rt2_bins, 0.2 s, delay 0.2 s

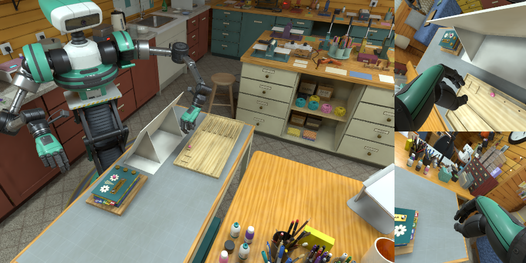R 551 -234 278, 25 3 -97, 95 17 25, 4, tips 15 37 124, 23 56 126, 6 56 126, -10 40 66, -21 39 60. L 466 360 173, 6 10 -99, -11 99 9, 23, tips 15 -28 124, 23 -66 125, 6 -66 125, -10 -40 66, -21 -39 60. Base. Camera 1383 -160 977, -67 41 -61, 52 86 1

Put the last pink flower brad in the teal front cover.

0 128 128 128 128 128 128 245 128 128 128 128 128 128 128 128 128 128 128 128 128 128 128 117 135 94 120 133 124 195 128 128 128 128 128 128 128 128 128 128 128 128 128 128 128 128 128 128
